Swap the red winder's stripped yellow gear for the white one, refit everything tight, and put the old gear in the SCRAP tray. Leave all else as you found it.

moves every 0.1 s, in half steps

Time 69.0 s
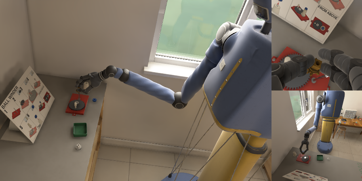C538 R441772582423563500471464589007t500485676i515511677m485516678e616771579

R518522405501492496500
R517528407499490496500
R517530409499488496500t500501499
R517530409499488496500e505504483
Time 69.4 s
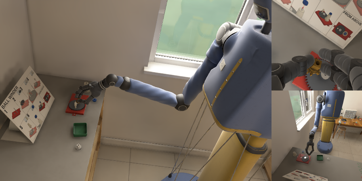C538 R445778561425566495464465586007t500484677i515512677m485516678e619772575

R517530407499488496500i500501501e504502487
R519530408501490496500e502502480
R519530408502490494500i500499500e501502477
R517532407500490494500t500502500m500497499e498502479
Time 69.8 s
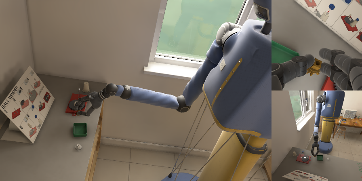C538 R448786541428569490456466583008t500484676i515513678m485516678e620772573

R517530407499490496500i500499500
R517528415501490498500t500501500m500498499
R511516449501494498500i500501500
R505502483
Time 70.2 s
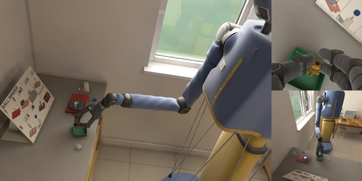C538 R451792524430570486450467580008t500484677i515512678m485516678e620773570

hold
hold
R501526498
R501550498m500499500
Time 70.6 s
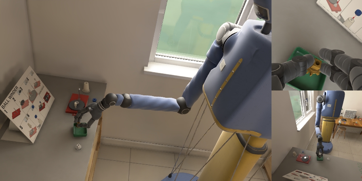C538 R451795524431571485450467580008t500484677i515513678m485516678e620773569

R502548499
R502530499
R502514499
Re496498507
